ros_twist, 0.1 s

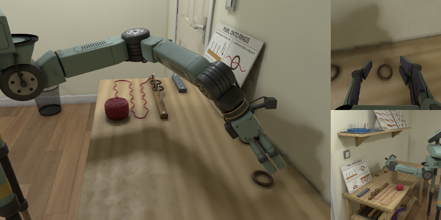R 690 -522 78, 44 -49 -75, -65 -75 11, 70. Base. Camera 194 -746 462, 51 71 -49, 82 -57 4

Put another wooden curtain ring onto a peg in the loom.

twist: {linear: {x: -0.002, y: -0.007, z: -0.120}, angular: {x: 0.00, y: 0.00, z: 0.00}}
gripper: {position: 0.070}
cmd_vel: {linear: {x: 0.000, y: 0.000}, angular: {z: 0.00}}
